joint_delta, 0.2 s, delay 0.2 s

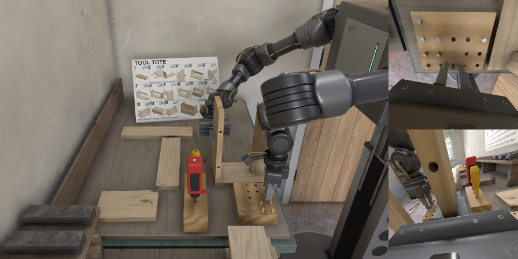R joints 54 32 -92 78 2 43 -125, 530 -22 175, 0 100 0, 100 0 -1, 18. L joints 88 13 -127 117 -57 -18 -6, 379 134 74, 0 0 -100, -26 -96 0, 23. Torso joints 834. Base. Camera 663 853 741, -5 -86 -51, -100 6 1

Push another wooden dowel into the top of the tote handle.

R499499501499498501505482 L495500499495502497496477
